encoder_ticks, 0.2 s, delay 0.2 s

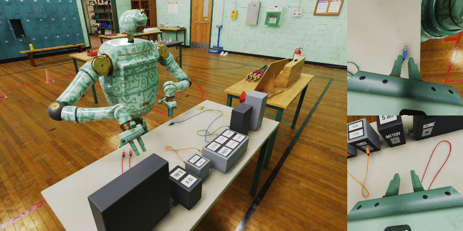R joints 23 63 -38 125 54 -80 76, 454 -315 141, 56 0 -83, 0 -100 0, 30. L joints 27 38 -66 136 83 -132 17, 240 137 77, 1 -1 -100, -94 33 -1, 18. Torso joints 355. Base. Camera 1093 -793 754, -58 66 -47, 75 66 -1
2306,2766,1612,3469,2661,1140,2912,30,2350,2481,1297,3594,2991,546,2238,18,355,0,0,2048

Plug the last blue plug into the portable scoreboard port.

2306,2766,1612,3469,2661,1140,2912,30,2294,2441,1282,3500,2842,650,2178,18,354,0,0,2048
